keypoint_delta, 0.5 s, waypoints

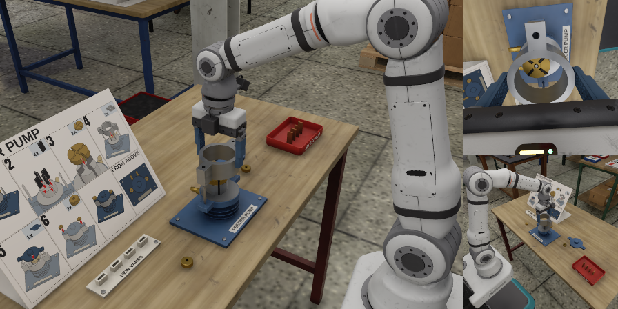R -24 560 857, 1 100 0, 86 -1 -51, 92. Camera 725, 0 55 84, 100 0 0

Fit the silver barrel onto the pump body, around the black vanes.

R500522499508499496491499506
